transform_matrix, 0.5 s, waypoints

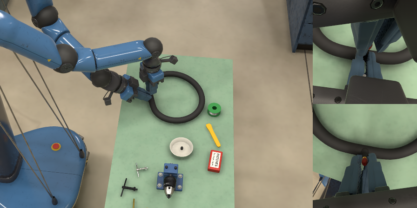R 569 32 71, 0 0 -100, 63 -77 0, 15. L 552 27 32, 73 22 -64, 29 -96 0, 8. Base. Camera 702 -1270 1599, -5 63 -78, 99 11 2
right matrix: 0.773 0.634 0.000 0.569 0.634 -0.773 -0.001 0.032 0.000 0.001 -1.000 0.071; gripper: 0.015
left matrix: 0.613 0.293 0.734 0.552 0.188 -0.956 0.225 0.027 0.768 0.001 -0.641 0.032; gripper: 0.008
base: 0.000 0.000 0.000

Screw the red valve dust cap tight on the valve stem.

right matrix: 0.061 0.998 0.001 0.570 0.998 -0.061 -0.001 0.032 -0.001 0.001 -1.000 0.072
left matrix: 0.613 0.293 0.734 0.552 0.189 -0.956 0.224 0.027 0.767 0.002 -0.641 0.032; gripper: 0.000
